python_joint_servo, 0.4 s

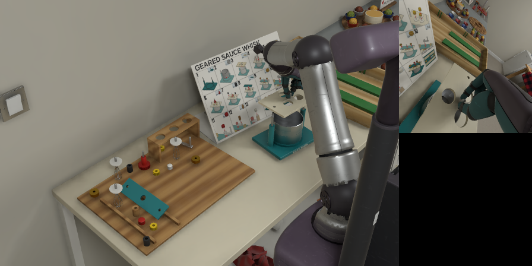R joints 26 41 -9 78 -36 50 84, 521 -395 206, 0 0 -100, -9 -100 0, 0, tips 15 35 124, 16 54 125, 6 44 67, -10 42 59, -22 40 54. Torso joints 719. Base. Camera -365 906 1248, 57 -55 -62, -70 -71 -1
arm.servo_j([0.454, 0.707, -0.155, 1.365, -0.629, 0.865, 1.469])
arm.gripper.move(0.000)
arm.move_thumb(0.015, 0.035, 0.124)
arm.move_index(0.016, 0.054, 0.125)
arm.move_middle(0.006, 0.044, 0.067)
arm.move_ring(-0.010, 0.042, 0.059)
arm.move_little(-0.022, 0.040, 0.054)
torso.move(0.719)
base.move(0.000, 0.000, 0.000)

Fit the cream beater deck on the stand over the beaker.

arm.servo_j([0.452, 0.711, -0.155, 1.375, -0.648, 0.851, 1.490])
arm.move_thumb(0.016, 0.040, 0.123)
arm.move_index(0.017, 0.049, 0.124)
arm.move_ring(-0.010, 0.041, 0.060)
arm.move_little(-0.021, 0.040, 0.054)
